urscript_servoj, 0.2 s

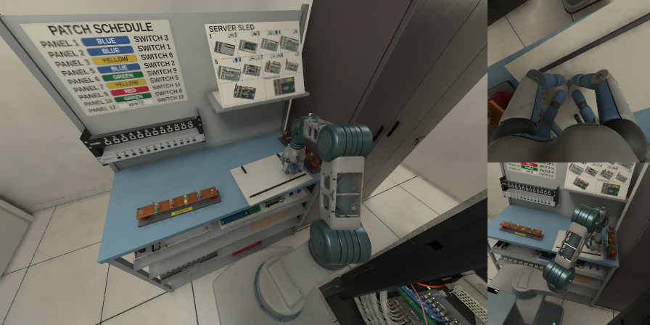R joints 82 -63 31 91 0 59 -43, 484 -306 38, 0 0 -100, 92 40 0, 25, tips 0 -22 157, 22 0 157, 0 22 157, -22 0 157. Torso joints 550. Base. Camera 16 134 675, 67 -25 -70, -35 -94 0
servoj([1.4357, -1.0975, 0.5326, 1.5906, -0.0003, 1.0233, -0.7479])
rq_move(216)
set_thumb([0.000, -0.022, 0.157])
set_index([0.022, 0.000, 0.157])
set_middle([0.000, 0.022, 0.157])
set_ring([-0.022, 0.000, 0.157])
set_torso([0.550])
set_base([0.000, 0.000, 0.0000])

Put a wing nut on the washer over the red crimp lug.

servoj([1.4382, -1.0993, 0.5449, 1.6014, -0.0008, 0.9976, -0.7489])
set_base([0.000, 0.000, -0.0002])
